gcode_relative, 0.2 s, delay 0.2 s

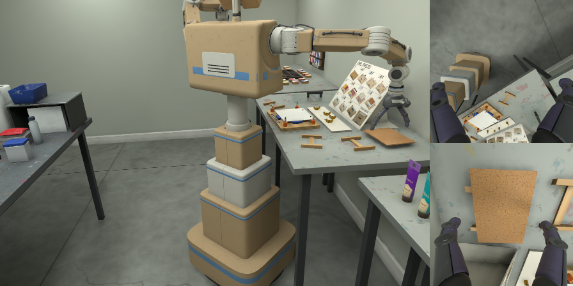R 324 -601 884, 0 0 -100, -77 64 0, 126, tips 0 -82 142, 0 80 143. L 391 428 1130, 0 0 -100, 98 18 0, 126, tips 0 101 127, 0 -103 129. Base. Camera -1124 -948 1412, 65 65 -40, 68 -73 -6

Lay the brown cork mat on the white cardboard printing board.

T1 G91 G1 X-1.0 Y-0.7 Z-18.6
